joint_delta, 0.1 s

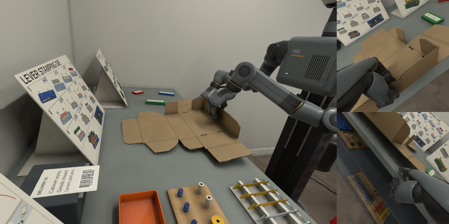R joints -20 32 -6 130 27 -69 4, 425 -294 2, -5 -2 -100, 96 26 -5, 48, tips 37 81 92, 33 144 95, 6 148 105, -22 144 98. L joints 35 12 -37 98 25 -93 47, 555 -25 83, -29 -14 -95, -95 16 27, 0, tips 17 -33 122, 23 -47 124, 6 -46 122, -13 -47 121. Torso joints 643. Base. Camera 1037 574 369, -35 -86 -38, -94 33 11

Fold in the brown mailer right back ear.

R545498486463497498506501t500500499i500501499m500503498r500500500 L494503492504488508501500t503474489i499517491m500505497r500500499 B500500500
